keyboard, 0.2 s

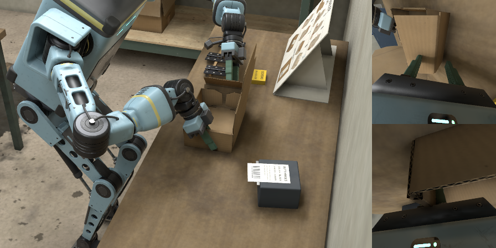R 85 1096 1363, 52 84 -14, 28 -1 96, 9. L 157 1034 1622, -3 67 -75, 36 70 61, 59. Base. Camera 1119, 0 60 80, 100 0 0

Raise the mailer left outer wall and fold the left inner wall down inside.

R> x3 L> a7 r2 s27 l2 x1
